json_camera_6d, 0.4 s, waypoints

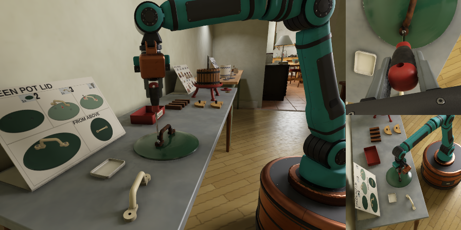R -62 -72 620, 5 96 28, 99 -8 10, 31. Camera 319, -5 -96 -28
{"arm": {"position": [-0.062, -0.072, 0.620], "rotation": [-0.119, -0.276, 0.954, 0.992, -0.082, 0.100], "gripper": 0.031}}

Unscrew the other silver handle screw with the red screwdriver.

{"arm": {"position": [-0.060, -0.072, 0.620], "rotation": [0.727, -0.232, 0.646, 0.684, 0.171, -0.709], "gripper": 0.022}}
